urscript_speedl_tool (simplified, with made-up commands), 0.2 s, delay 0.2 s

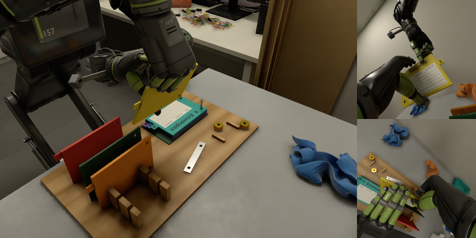R -33 266 419, -32 91 28, 69 42 -59, 0, tips 16 36 124, 17 51 125, 6 45 63, -10 43 56, -22 42 51. L -28 308 461, 69 37 -62, -35 92 16, 96, tips 15 16 120, 21 -109 122, 4 -110 122, -13 -114 118, -28 -110 98. Base. Camera 1314, -1 64 77, 100 1 0

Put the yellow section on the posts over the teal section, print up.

right: speedl(in_tool([0.000, 0.000, 0.000, 0.00, 0.00, 0.00]), a=5)
right: rq_move(253)
right: set_thumb([0.000, 0.000, 0.000])
right: set_index([0.000, 0.000, 0.000])
right: set_middle([0.000, 0.000, 0.000])
right: set_ring([0.000, 0.000, 0.000])
right: set_little([0.000, 0.000, 0.000])
left: speedl(in_tool([0.000, 0.000, 0.000, 0.00, 0.00, 0.00]), a=5)
left: rq_move(23)
left: set_thumb([0.004, -0.019, 0.011])
left: set_index([0.001, 0.021, 0.006])
left: set_middle([0.000, 0.021, 0.003])
left: set_ring([0.000, 0.000, 0.000])
left: set_little([0.000, 0.000, 0.000])
set_base([0.000, 0.000, 0.00])
